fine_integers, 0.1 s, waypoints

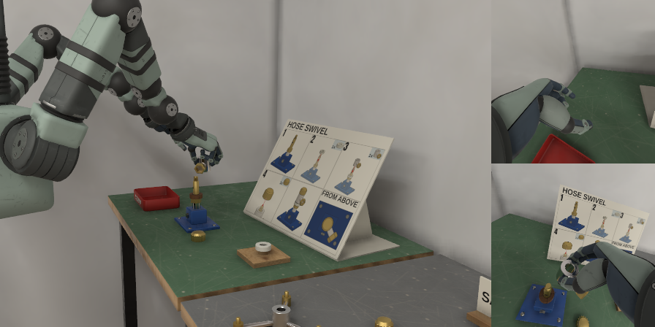R 509 -125 180, 30 43 -85, 82 -57 0, 26, tips 13 20 104, 20 58 105, 6 59 106, -9 35 49. L 615 97 179, 33 -51 -80, -84 -54 0, 35, tips 13 -7 105, 13 -71 105, 5 -37 63, -9 -34 55. Base. Camera -289 -1190 442, 65 73 -20, 75 -66 1
50947,-12471,17968,-24807,-13017,-7113,2567,1253,1994,10446,2023,5753,10532,579,5889,10557,-852,3479,4892,61467,9704,17942,23877,-13099,8005,3450,1292,-692,10452,1306,-7139,10516,525,-3666,6284,-865,-3392,5530,0,0,0

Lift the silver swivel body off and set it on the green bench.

51483,-20940,14968,-24907,-12849,-7152,1200,1397,3973,9935,1888,4918,10316,533,4821,10202,-851,3529,4788,56930,3040,16942,22158,-15225,7283,3349,1295,-678,10451,1308,-7158,10516,503,-3664,6187,-863,-3349,5569,-34,-22,0
